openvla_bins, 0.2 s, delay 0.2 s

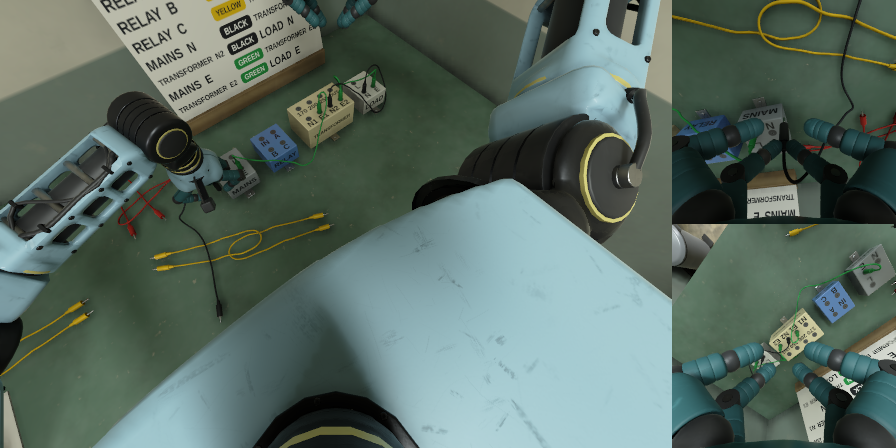R -8 -331 421, 1 38 93, -100 -4 2, 33, tips 19 -24 109, 19 24 109, -19 17 131, -19 -17 131. L -258 -79 540, -10 20 98, -90 41 -17, 32, tips 19 24 109, 19 -24 109, -19 -9 129, -19 9 129. Base. Head -40 68. Camera 595, 0 -38 -93

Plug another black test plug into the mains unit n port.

128 128 128 128 128 128 74 128 128 128 128 128 128 128 128 128 128 128 128 127 126 130 129 128 129 73 128 128 128 128 128 128 128 128 128 128 128 128 128 128 128 128 128
